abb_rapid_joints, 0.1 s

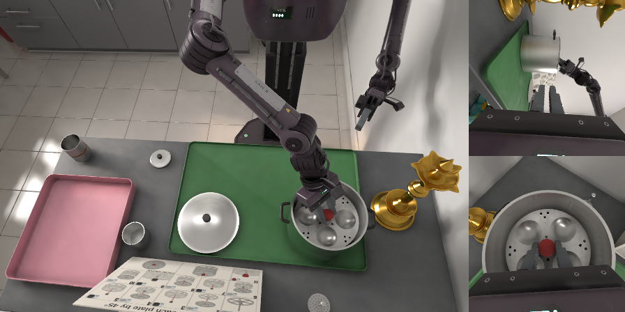R joints 94 -1 -122 68 -33 -1 -58, 610 125 161, 38 37 -85, 69 -72 0, 30. L joints -64 29 6 112 -3 45 105, 284 251 131, 90 -44 0, 0 0 100, 8. Torso joints 819. Base. Camera 890 -46 996, -47 -11 -88, -10 99 -7
T_ROB_R: MoveAbsJ [94.2,-1.4,-122.3,67.8,-33.1,-0.9,-58.2], vmax, fine, tool0;
T_ROB_R: g_MoveTo 30.0;
T_ROB_L: MoveAbsJ [-64.1,29.0,5.6,111.9,-2.9,45.3,105.1], vmax, fine, tool0;
T_ROB_L: g_MoveTo 8.3;
Set_torso [819.3];
Set_base [0.0,0.0,0.0];

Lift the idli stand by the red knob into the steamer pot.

T_ROB_R: MoveAbsJ [94.1,-1.3,-122.3,68.0,-33.1,-1.0,-58.2], vmax, fine, tool0;
T_ROB_R: g_MoveTo 50.0;
T_ROB_L: g_MoveTo 9.2;
